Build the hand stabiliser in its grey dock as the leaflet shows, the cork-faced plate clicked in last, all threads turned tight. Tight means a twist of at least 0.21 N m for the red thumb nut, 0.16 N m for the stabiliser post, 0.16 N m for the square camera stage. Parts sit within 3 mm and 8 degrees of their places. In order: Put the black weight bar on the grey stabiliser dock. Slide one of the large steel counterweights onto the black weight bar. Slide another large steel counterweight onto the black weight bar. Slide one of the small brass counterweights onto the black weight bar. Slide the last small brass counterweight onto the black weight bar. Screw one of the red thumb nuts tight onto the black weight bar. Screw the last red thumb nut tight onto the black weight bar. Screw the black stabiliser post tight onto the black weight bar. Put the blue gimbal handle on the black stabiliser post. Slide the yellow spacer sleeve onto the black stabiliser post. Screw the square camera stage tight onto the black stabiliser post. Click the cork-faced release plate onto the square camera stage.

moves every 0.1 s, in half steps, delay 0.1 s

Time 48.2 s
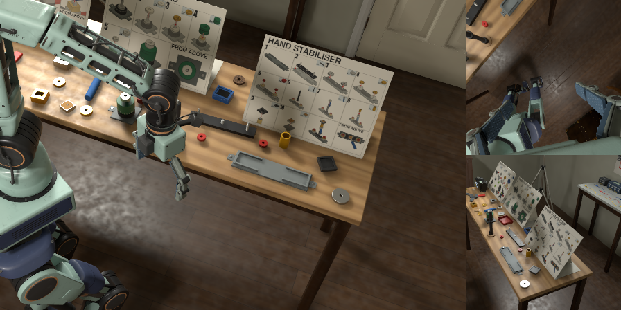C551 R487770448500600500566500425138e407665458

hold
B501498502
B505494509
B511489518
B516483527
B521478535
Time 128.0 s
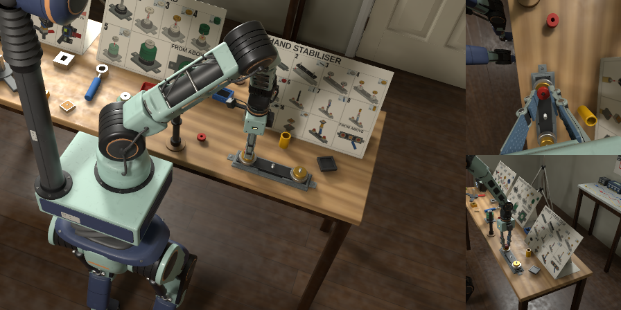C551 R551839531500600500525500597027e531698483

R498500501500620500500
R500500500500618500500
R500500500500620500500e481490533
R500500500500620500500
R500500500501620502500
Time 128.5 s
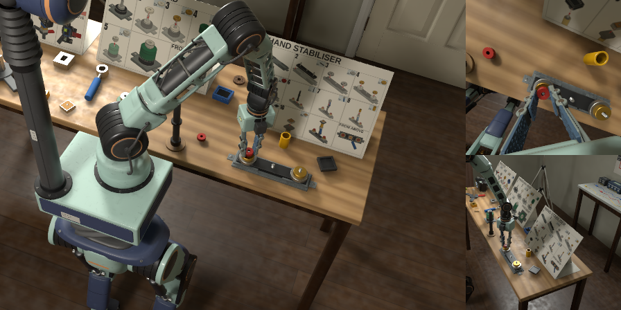C551 R551839531500600500598500520027e524694493

R500500500499620502500
R500500500498620501500
R500500500498620501500
R500500500500618500500
R500500500500620500500
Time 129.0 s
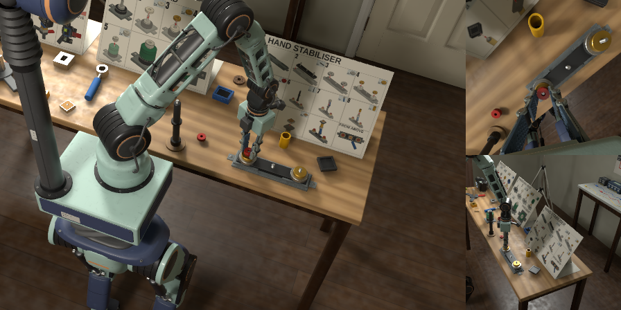C551 R550839531500600500560500420027e518692503

R500500500500618500500
R500502500500618500500
R500502500500620500500
R500502500500620500500
R500500500498620501500
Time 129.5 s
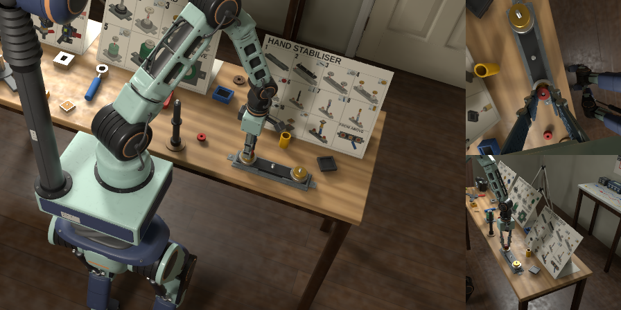C551 R551839531500600500455500411027e511692512

R500502500498622501500
R500502500500614500500
R500500500500574500500
R500500500500528500500
hold
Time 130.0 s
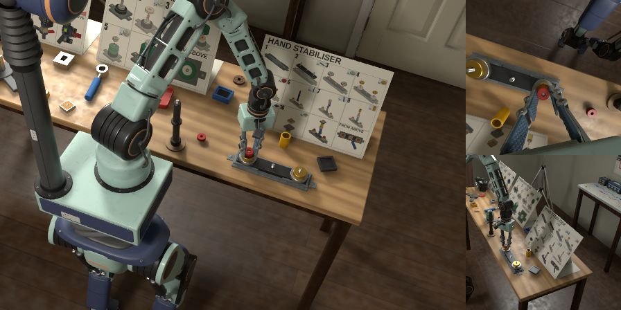C551 R551839531500600500403500477028e505695521

hold
R499500498500514500500
R499500498500526500500
R499500498500520500500
hold
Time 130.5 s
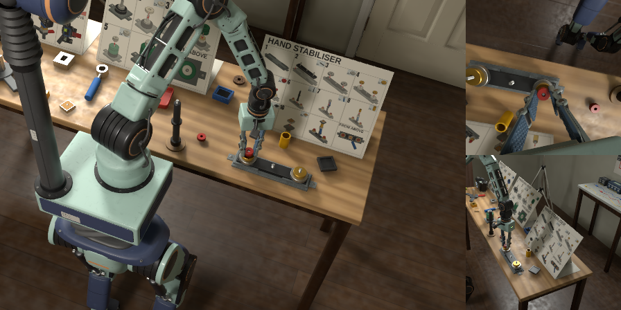C551 R551839531500600500401500488028e505695522

hold
R500498500500502500512
hold
hold
hold
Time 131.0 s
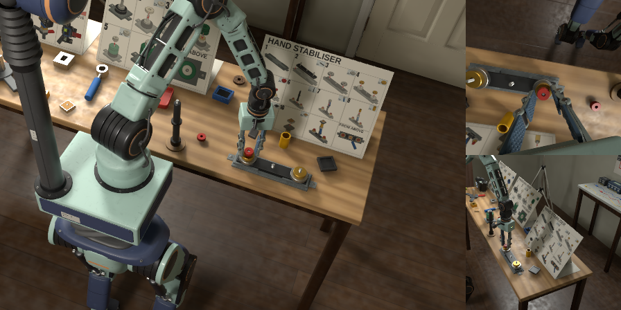C551 R551839531500600500401500490040e504695522

hold
hold
R500482500500498500505
R496466501500492500500
R478462511500466500500
R461470522500438500500
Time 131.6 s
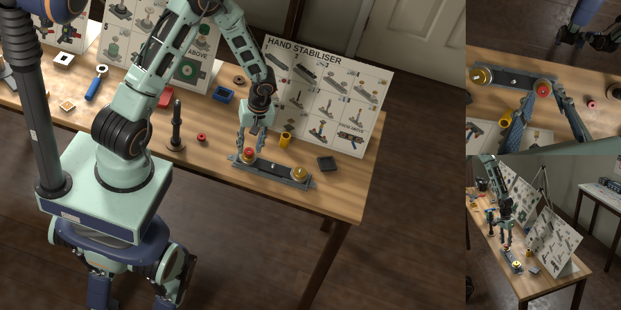C551 R550835531500600501401500485045e502692521

R451484532499418498500
R451496530498406499500e488484483
R451502530498402501500e499490484
R454504529501402502500e500492487
R456506526501402502500e501496491
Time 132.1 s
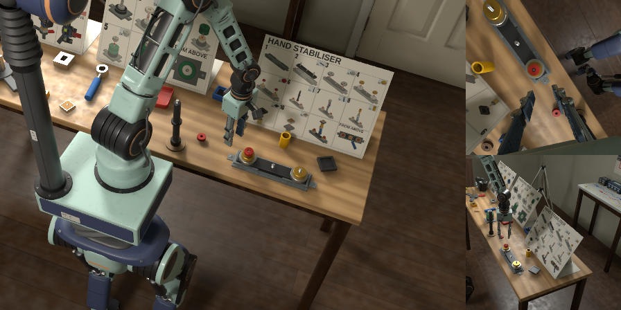C551 R537832539500600500444500417045e497687517

R456508526500402500500e504496493
R458508525500402500500e505498494
R456508526501402502500
R454510529501402502500
R454512529500404500500
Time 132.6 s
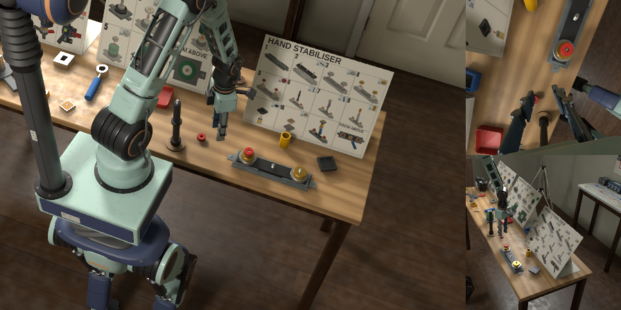C551 R525834546500600500533500406045e498686515

R452520529500406500500
R452528527500414500500
R466532519501438502500
R483528512501466502500
R495516504500486500500
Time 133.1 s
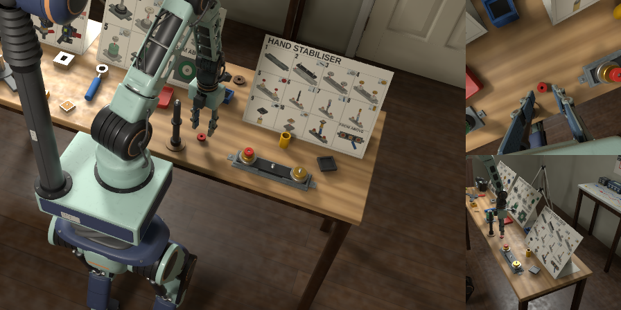C551 R514841552500600499588500452045e499690519

hold
hold
R502500499
hold
hold
